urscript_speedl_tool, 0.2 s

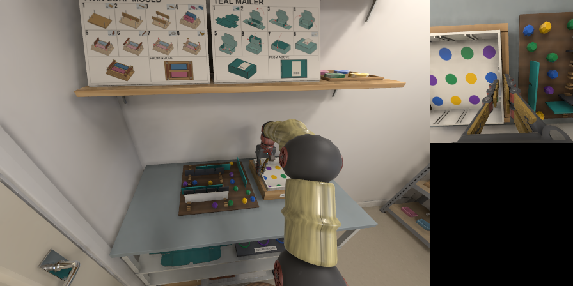R 268 623 628, 0 100 0, -99 0 -11, 12. Base. Camera 707, 0 56 83, 100 0 0

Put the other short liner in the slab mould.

speedl(in_tool([0.000, 0.008, -0.059, 0.00, 0.00, 0.00]), a=5)
rq_move(232)
set_base([0.000, 0.000, 0.00])
